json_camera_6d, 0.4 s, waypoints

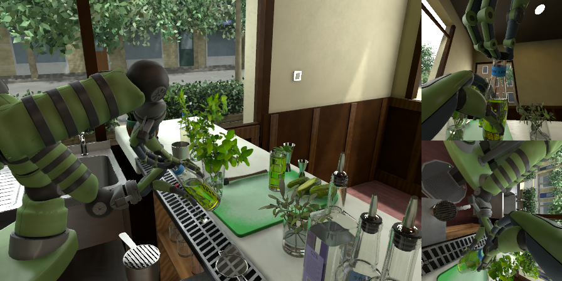R -99 51 733, 49 58 65, -85 15 50, 27, tips 16 23 147, 24 64 144, 6 66 144. L -46 134 823, 93 32 15, -29 93 -21, 57, tips 15 -7 147, 23 -81 145, 6 -78 145. Camera 548, -1 -95 -32
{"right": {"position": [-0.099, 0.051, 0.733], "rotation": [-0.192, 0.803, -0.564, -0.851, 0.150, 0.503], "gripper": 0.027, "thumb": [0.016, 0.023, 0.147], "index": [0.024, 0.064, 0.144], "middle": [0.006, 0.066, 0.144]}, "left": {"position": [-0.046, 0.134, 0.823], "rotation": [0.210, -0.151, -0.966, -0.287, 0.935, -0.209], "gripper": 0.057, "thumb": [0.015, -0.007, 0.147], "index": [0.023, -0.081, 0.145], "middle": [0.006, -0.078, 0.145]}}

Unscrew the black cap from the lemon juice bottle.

{"right": {"position": [-0.104, 0.045, 0.727], "rotation": [-0.191, 0.803, -0.565, -0.852, 0.150, 0.502], "gripper": 0.013, "thumb": [0.019, 0.054, 0.145], "index": [0.020, 0.043, 0.136], "middle": [0.006, 0.054, 0.139]}, "left": {"position": [-0.050, 0.134, 0.833], "rotation": [0.245, -0.148, -0.958, -0.312, 0.924, -0.222], "gripper": 0.043, "thumb": [0.016, -0.030, 0.148], "index": [0.021, -0.059, 0.139], "middle": [0.007, -0.070, 0.143]}}
